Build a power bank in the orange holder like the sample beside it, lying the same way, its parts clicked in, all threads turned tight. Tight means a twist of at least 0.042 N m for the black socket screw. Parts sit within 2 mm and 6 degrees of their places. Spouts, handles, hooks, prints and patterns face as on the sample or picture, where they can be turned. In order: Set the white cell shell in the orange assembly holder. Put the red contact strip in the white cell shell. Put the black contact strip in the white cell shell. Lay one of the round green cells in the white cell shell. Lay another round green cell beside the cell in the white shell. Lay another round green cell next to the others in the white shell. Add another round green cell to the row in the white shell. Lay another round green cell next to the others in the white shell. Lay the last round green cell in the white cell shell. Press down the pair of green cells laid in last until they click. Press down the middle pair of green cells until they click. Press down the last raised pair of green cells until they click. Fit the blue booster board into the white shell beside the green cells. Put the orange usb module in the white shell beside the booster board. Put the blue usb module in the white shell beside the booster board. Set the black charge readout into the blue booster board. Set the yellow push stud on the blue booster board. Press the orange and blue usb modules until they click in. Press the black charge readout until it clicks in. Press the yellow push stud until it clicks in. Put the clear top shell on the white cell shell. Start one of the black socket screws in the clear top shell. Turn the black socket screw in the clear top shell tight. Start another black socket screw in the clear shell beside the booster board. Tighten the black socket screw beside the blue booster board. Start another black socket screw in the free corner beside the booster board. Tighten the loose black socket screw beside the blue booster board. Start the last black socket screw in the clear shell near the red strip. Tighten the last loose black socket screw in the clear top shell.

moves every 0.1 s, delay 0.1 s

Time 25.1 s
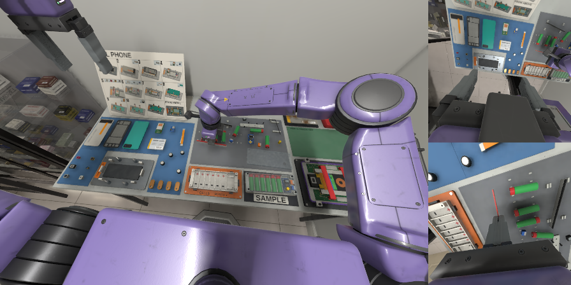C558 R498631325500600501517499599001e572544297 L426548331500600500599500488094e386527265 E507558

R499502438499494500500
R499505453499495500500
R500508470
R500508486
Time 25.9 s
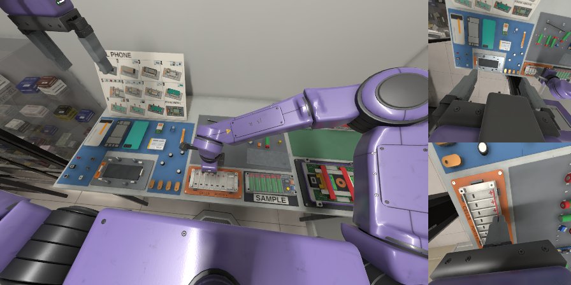C558 R498634302500600500509500600001e574543296 L426548331500600500599500488094e386527265 E507558

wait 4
R500501501
R500502502
R499505502
R499507501
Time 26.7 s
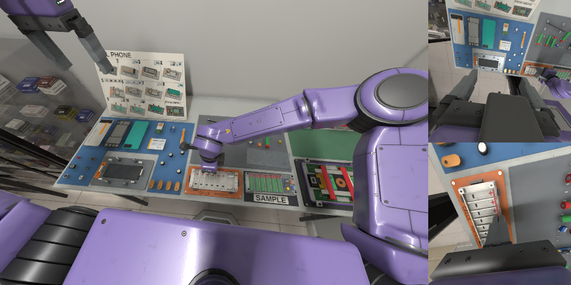C558 R498634302500600500509500600001e573543296 L426548331500600500599500488094e386527265 E507558

R500510500
R500510500
R500509500
R500506500
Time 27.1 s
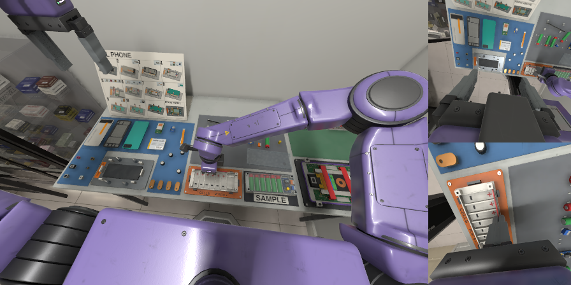C558 R497637302500600500509500600001e572545297 L426548331500600500599500488094e386527265 E507558

R500504500
R500503500
hold
hold
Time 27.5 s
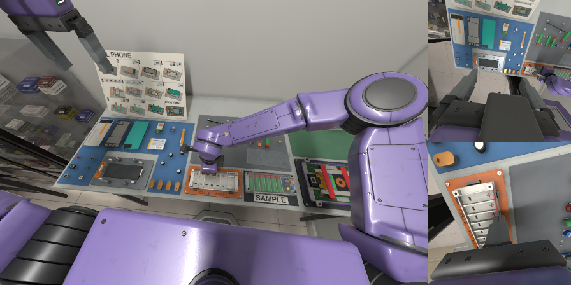C558 R497638302500600500509500600001e572545297 L426548332500600500599500488094e386527266 E507558

hold
R500503500
R500505500
R500507500
R500508500
R500508500
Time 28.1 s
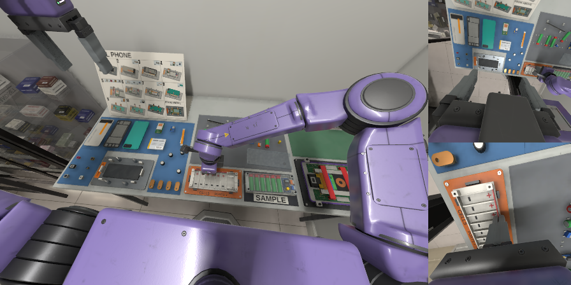C558 R497639302500600500509500600001e572546298 L426548332500600500599500488094e386527266 E507558

hold
R500507500
R500505500
R500503500
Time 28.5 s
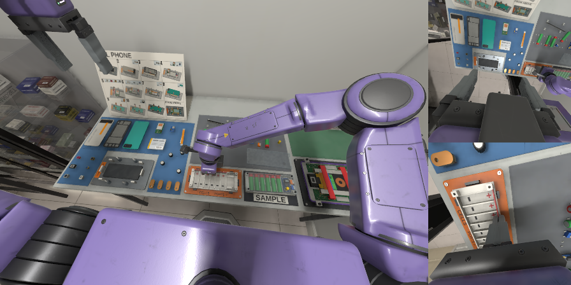C558 R497639303500600500509500600001e572546298 L426548332500600500599500488094e386527266 E507558

R500501500
hold
hold
hold
R500501500500500499517
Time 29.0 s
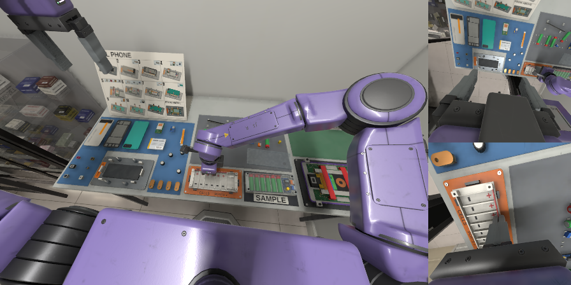C558 R497639302500600500509500600001e572546297 L426548332500600500599500488094e386527266 E507558

hold
hold
hold
R501497500
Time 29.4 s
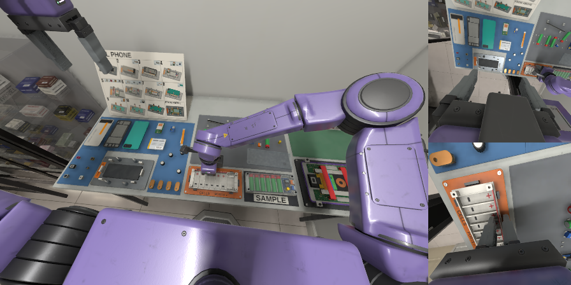C558 R497640302501600500509500600018e571546297 L426548331500600500599500488094e387527265 E507558

R501493500
R500487501
R500480503
R502480513500501501500
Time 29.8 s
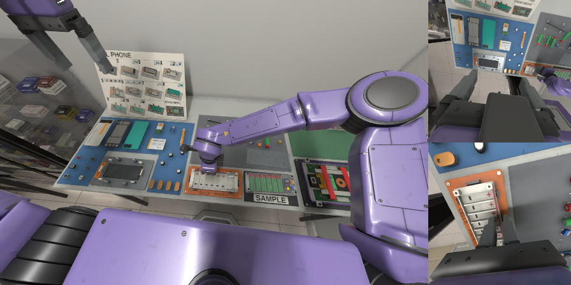C558 R497635303500600500509500600018e572544296 L426548331500600500599500488094e386527265 E507558

R505485529500502500500
R507493546500504500500
R508498561500506500500
R509501569500507500500e493510505
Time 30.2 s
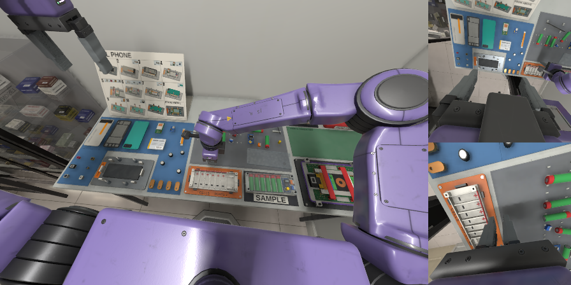C558 R499632317500600500513500599018e574544297 L426548331500600500599500488094e386527266 E507558

R510502572500507500500e488513507
R510502572501506500500e484515508
R510502572501506500500
R510503571501506500500
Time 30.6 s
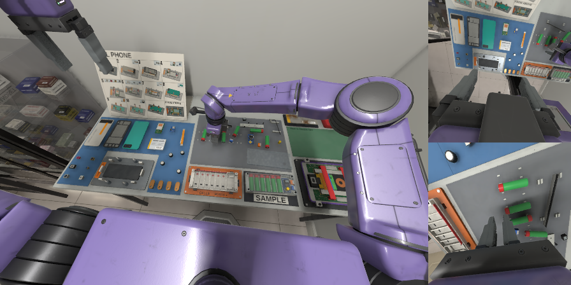C558 R503632343500600499522501598018e569550299 L426549331500600500599500488094e386527265 E507558

R510503569501506500500
R508503559501505500500
R506505544501504500500
R503505526
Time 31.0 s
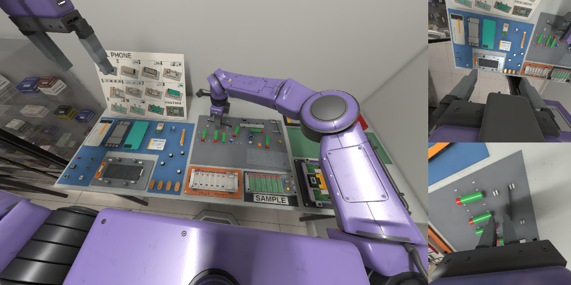C558 R506633363500600499527501596018e560557301 L426549331500600500599500488094e386527265 E507558

R501505513
R500503504
R500502501
hold
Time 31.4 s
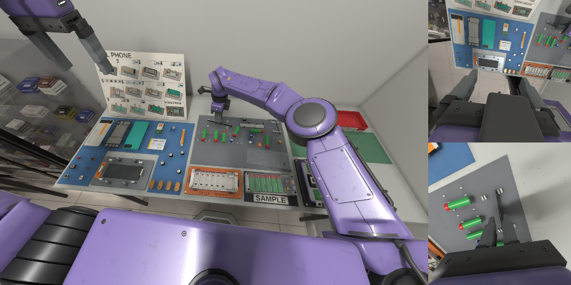C558 R507635368500600500529500596018e555562302 L426549331500600500599500488094e386527265 E507558

hold
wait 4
R501502499
R503505499
R505509498500501500500
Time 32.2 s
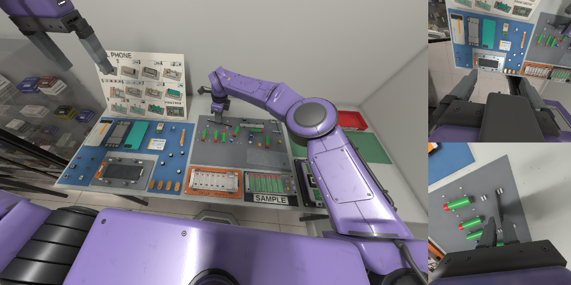C558 R507636368500600500529500596018e555562302 L426549331500600500599500488094e386527265 E507558

R505511498
R504512498
R502511499
R501509499
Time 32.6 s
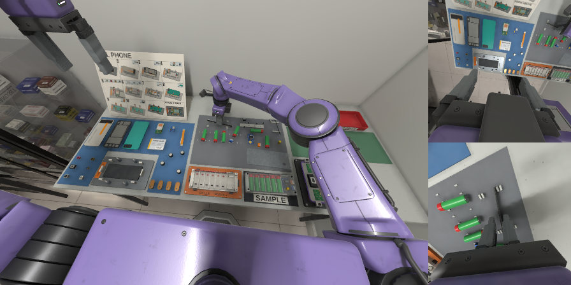C558 R508640367500600500530500596018e557564302 L426549331500600500599500488094e386527265 E507558

R500507500
hold
hold
hold
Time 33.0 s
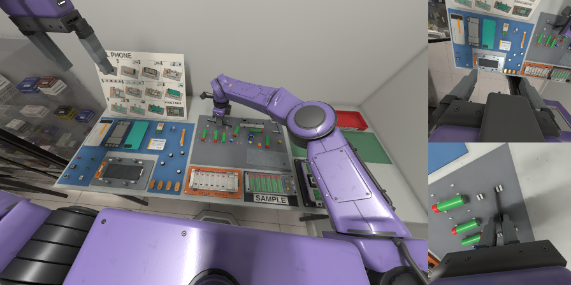C558 R508642367500600500530500596018e557565302 L426549331500600500599500488094e386527265 E507558

R500500500500500500482
hold
hold
hold
hold
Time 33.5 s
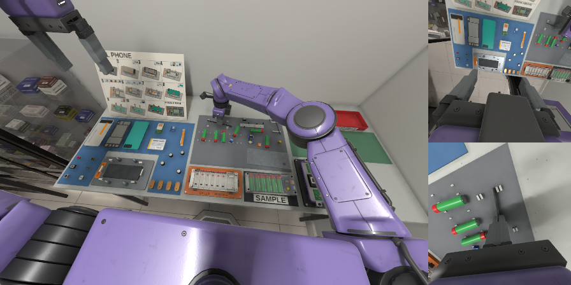C558 R508642367500600500530500596001e556565302 L426549331500600500599500488094e386527265 E507558

hold
R500499499
R500496499
R500490500
R500481499
R500475497
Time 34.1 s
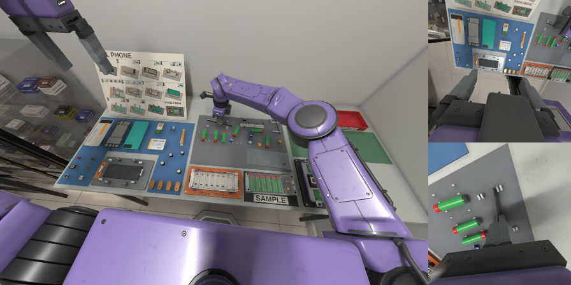C558 R508640367500600500530500596001e557563302 L426549331500600500599500488094e386527265 E507558

R498476487500499500500
R497481474500498500500
R493489456500496500500
R492495442500495500500
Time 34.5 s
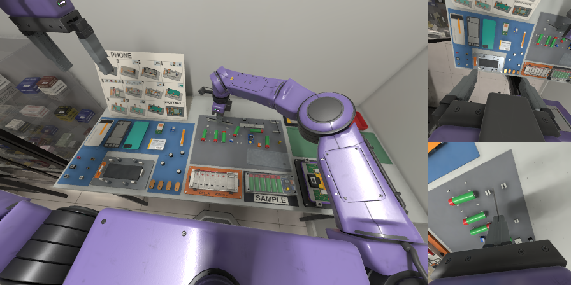C558 R507632361500600500528500596001e564555301 L426549331500600500599500488094e386527265 E507558

R490499432499494500500e526474491
R489500428499494500500
R489501427499494500500
R489500427499494500500
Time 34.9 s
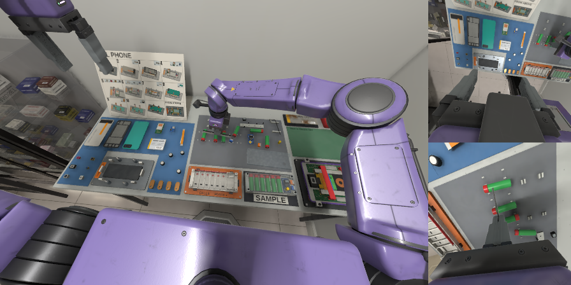C558 R504631341500600501522499598001e571548298 L426548331500600500599500488094e386527265 E507558

R490500427499494500500
R489500427499494500500
R490501429499495500500
R490502433499495500500
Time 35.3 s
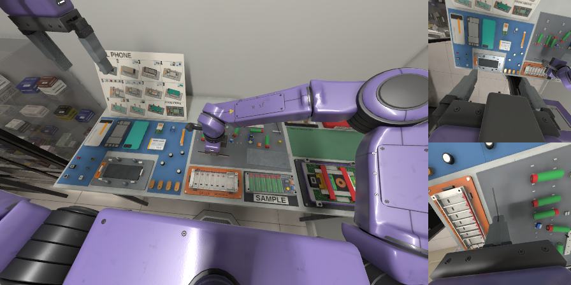C558 R500631315500600501515499599001e575542295 L426548331500600500599500488094e386527265 E507558

R492504446499496500500
R494506462499497500500
R497507480
R499507491
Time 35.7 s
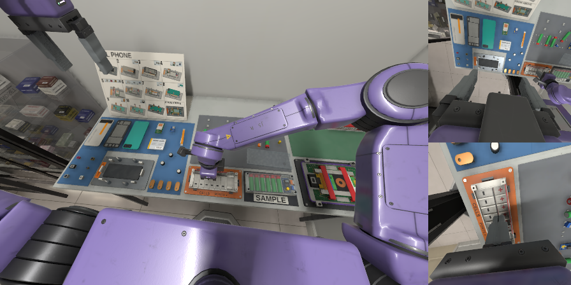C558 R497632294500600500509500600001e572541295 L426548332500600500599500488094e386527266 E507558

hold
hold
hold
hold
hold
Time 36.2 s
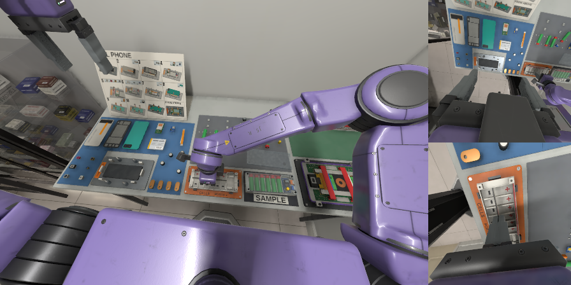C558 R497634292500600500509500600001e572541296 L426548331500600500599500488094e386527265 E507558

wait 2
R500500498
R500500495
R499500490
R499500485
R499501484
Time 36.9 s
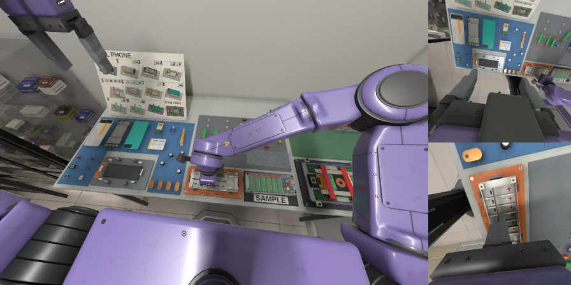C558 R497634290500600500509500600001e571541295 L426548331500600500599500488094e386527265 E507558

R499501486
R500501490
R500502494
R500504498
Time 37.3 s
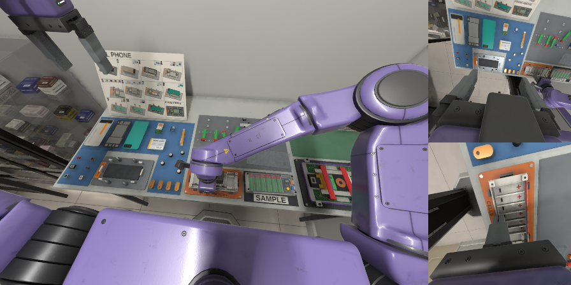C558 R497634286500600500509500600001e571541296 L426548331500600500599500488094e386527265 E507558

R500507499
R499510500
R499510500
R500509500
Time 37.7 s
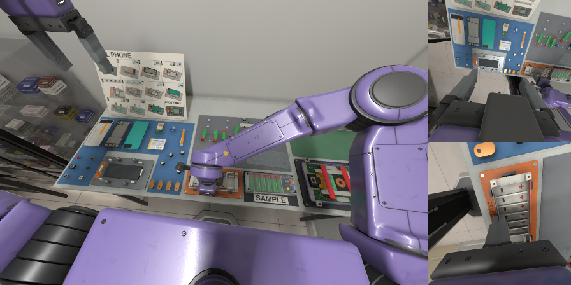C558 R496637285500600500509500600001e569543296 L426548331500600500599500488094e386527265 E507558

R500506500
hold
hold
R500502500
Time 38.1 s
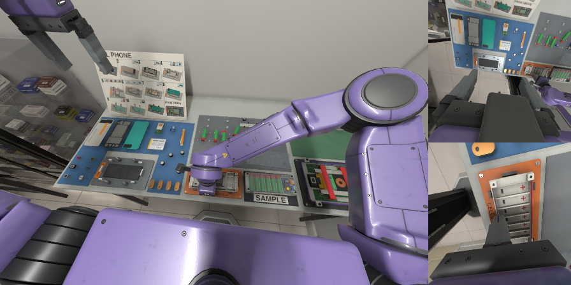C558 R496639285500600500509500600001e569543297 L426548331500600500599500488094e386527266 E507558

Re498497499
hold
hold
hold
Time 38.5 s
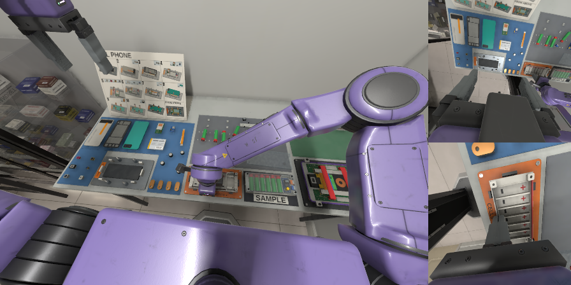C558 R496639285500600500509500600001e569542297 L426548332500600500599500488094e386527266 E507558

R500502500
R500504500
R500507500
R500508500
R500508500
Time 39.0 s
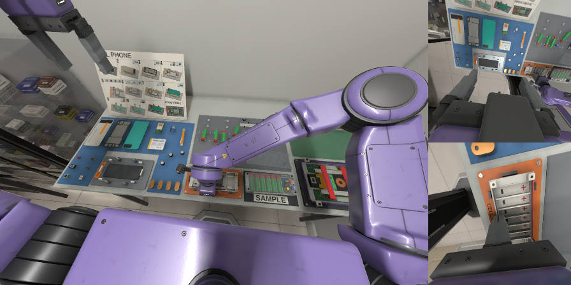C558 R496639285500600500509500600001e568543297 L426548332500600500599500488094e386527266 E507558

hold
R500507500500500500500
R500505500
R500503500
R500501500
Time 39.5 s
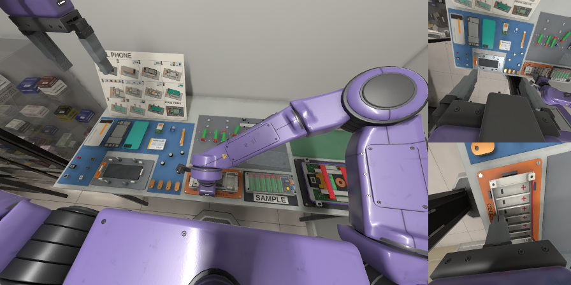C558 R496639285500600500509500600001e568543297 L426548332500600500599500488094e386527266 E507558

hold
hold
R500501500500500500540
R500501500500500500540
R500501500500500500540
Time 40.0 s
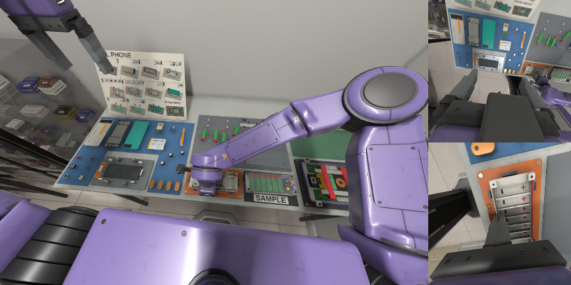C558 R496639285500600500509500600021e568543297 L426548331500600500599500488094e386527266 E507558

R500500500500500500540
R500500500500500500532
hold
R500499500
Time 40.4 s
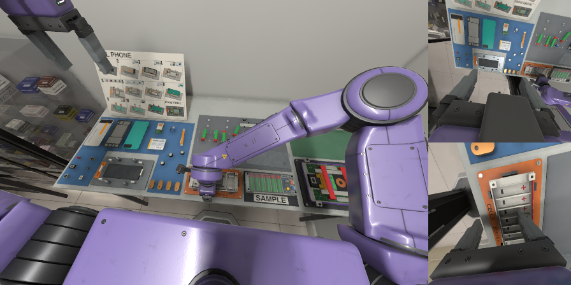C558 R496640285500600500509500600078e568543297 L426548331500600500599500488094e386527265 E507558

R500496500
R501491500
R501484502
R502479506
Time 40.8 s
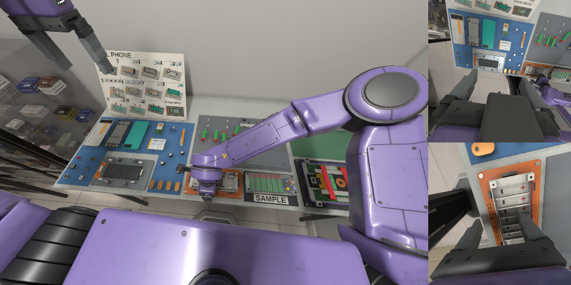C558 R497638285500600500509500600078e569541296 L426548331500600500599500488094e386527265 E507558

R506482519
R511488534
R516495550
R520500560
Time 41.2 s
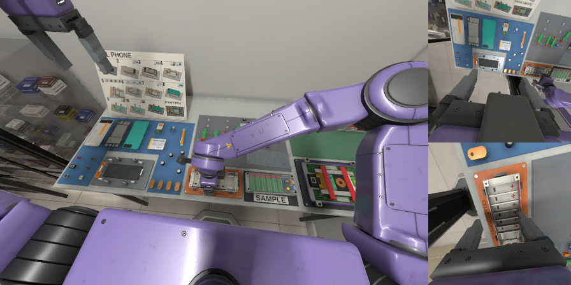C558 R499632294500600500509500600078e575540295 L426548332500600500599500488094e386527266 E507558

R522502566
R522502568
R522502568
R522502567
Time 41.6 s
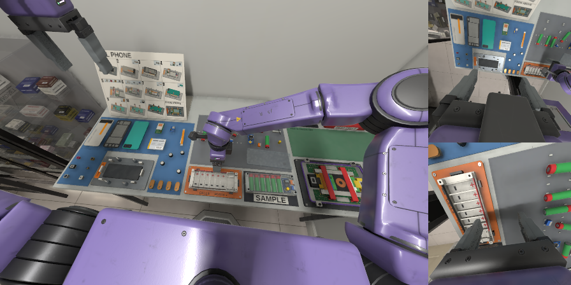C558 R506632317500600499509501600078e580543295 L426548331500600500599500488094e386527265 E507558

R521503565
R520503561
R515504549
R511504535
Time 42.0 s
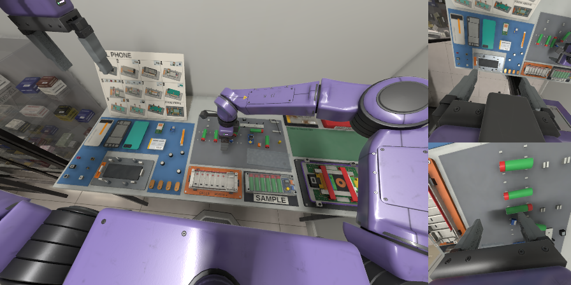C558 R514633340500600499509501600078e579548297 L426548331500600500599500488094e386527265 E507558

R505504518
R502504507
hold
hold
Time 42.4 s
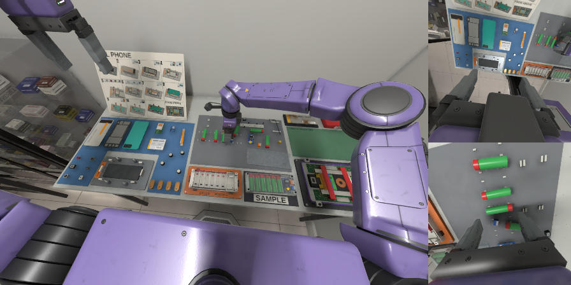C558 R516635347500600500509500600078e578550298 L426548331500600500599500488094e386527265 E507558

hold
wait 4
R498502500
R496505501
R494509501
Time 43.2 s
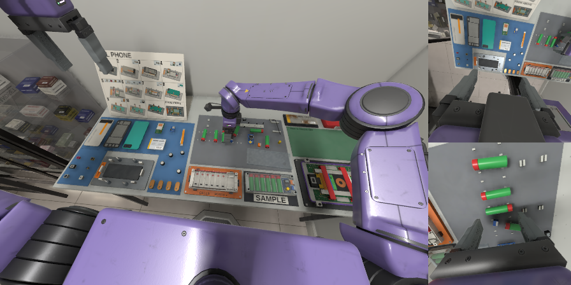C558 R516635347500600500509500600078e577551298 L426548331500600500599500488094e386527265 E507558

R493511502
R495512501
R497512500
R500510500
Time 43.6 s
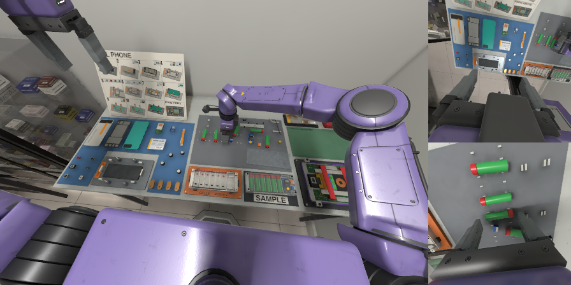C558 R514639347500600500509500600078e575553299 L426548331500600500599500488094e386527265 E507558

R500508500
hold
hold
hold
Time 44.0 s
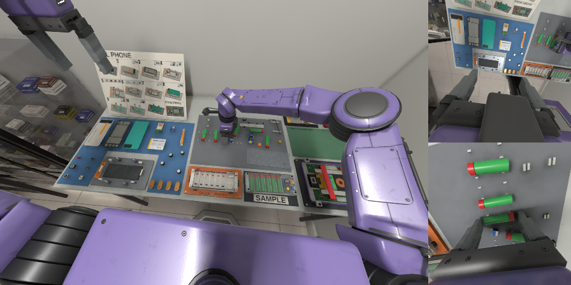C558 R514642347500600500509500600078e575555300 L426548331500600500599500488094e386527265 E507558

R501500500500500500460
R501500500500500500460
R501500500500500500460
R500500500500500500490
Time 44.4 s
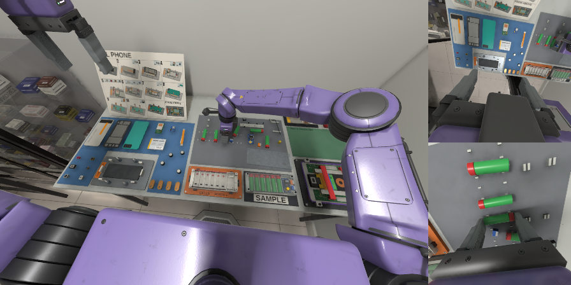C558 R514642347500600500509500600064e575555300 L426548331500600500599500488094e386527265 E507558

R500500500500500500490
R500500500500500500490
hold
R500496500
R500490499
R500481499
R500474498
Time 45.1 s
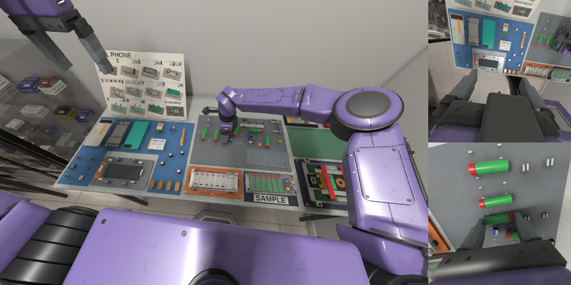C558 R514640347500600500509500600064e575554299 L426548331500600500599500488094e386527265 E507558

R496473492
R490478482e498482495
R481487466
R473494453
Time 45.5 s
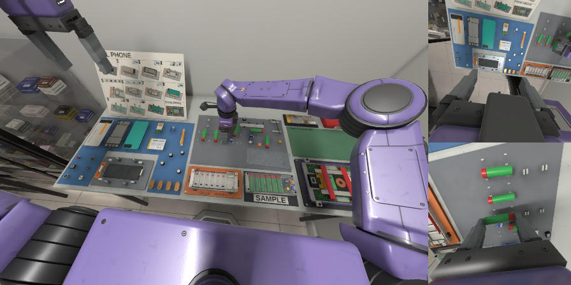C558 R510630341500600500509500600064e576547297 L426548331500600500599500488094e386527265 E507558

R467498443
R465499439
R465500437
R465500437
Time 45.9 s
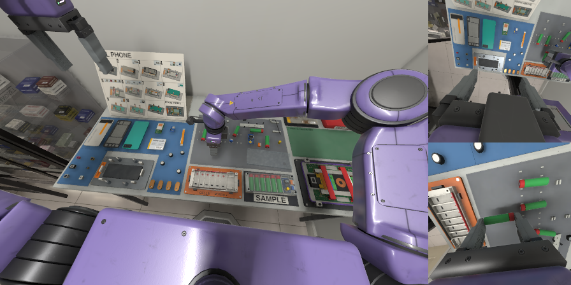C558 R498630320500600501509499600064e572543296 L426548331500600500599500488094e386527265 E507558

R466500439
R467501442
R473503453
R481505467
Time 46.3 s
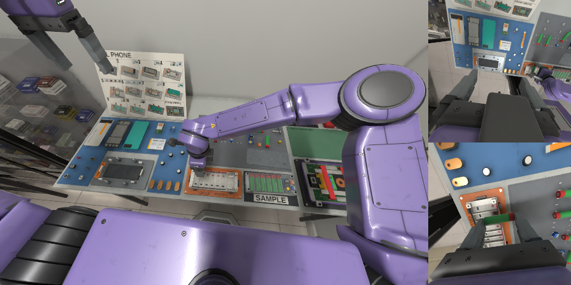C558 R486630299500600500509499600064e563542296 L426548331500600500599500488094e386527266 E507558

R490506482
R496506493
hold
hold
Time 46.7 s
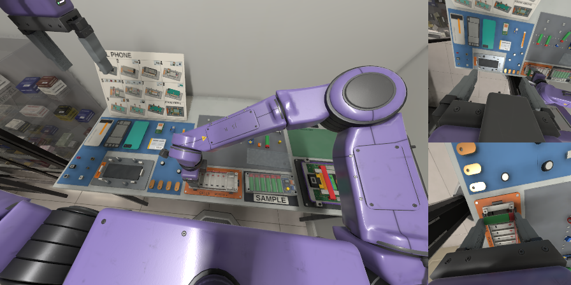C558 R484633295500600500509500600064e560543297 L426548331500600500599500488094e386527265 E507558

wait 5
R501501500
R501503500
R501505499
R500508499
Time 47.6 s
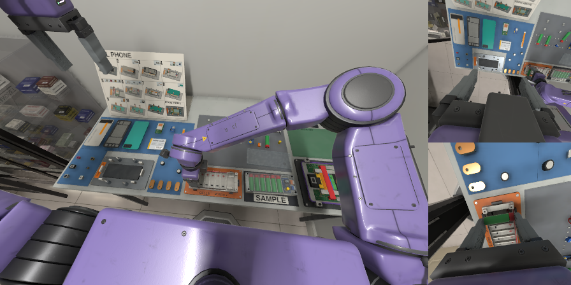C558 R484633295500600500509500600064e560543297 L426548331500600500599500488094e386527265 E507558

R500510500
R500511500e495502501
R500508500
R500505500
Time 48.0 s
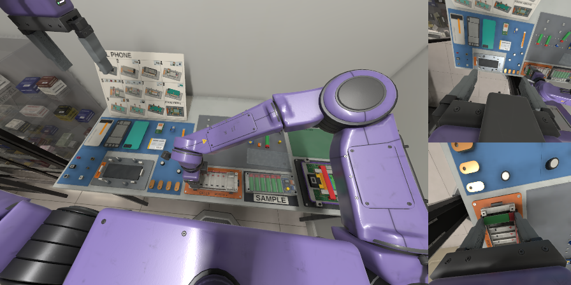C558 R484637295500600500509500600064e559544297 L426548331500600500599500488094e386527265 E507558

R500503500
hold
hold
R501501500500500500514
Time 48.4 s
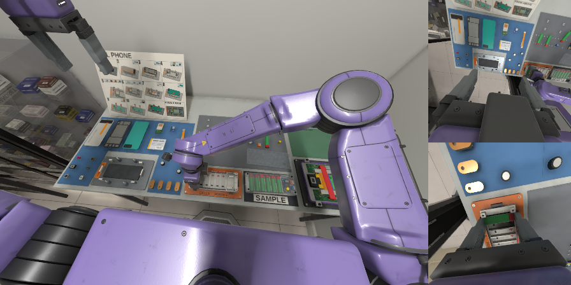C558 R484638295500600500509500600064e559545298 L426549331500600500599500488094e386527266 E507558

hold
hold
hold
R500497500
R500492500
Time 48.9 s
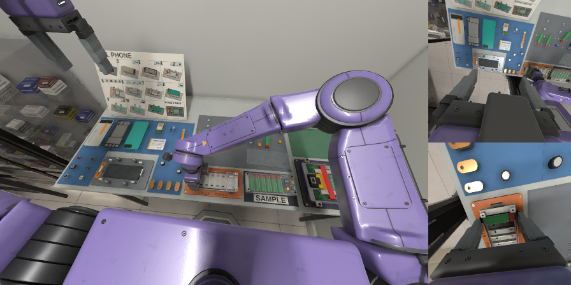C558 R484638295500600500509500600078e559545298 L426549331500600500599500488094e386527265 E507558

R503487502500502500500
R508482507500505500500
R519484516500513500500
R534490528500522500500
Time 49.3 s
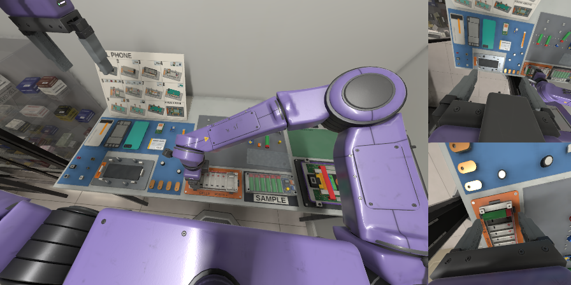C558 R487633297500600500515500599078e563542297 L426549331500600500599500488094e386527266 E507558

R547497539500530500500
R555500546500535500500
R558501548500537500500
R559501548500538499500
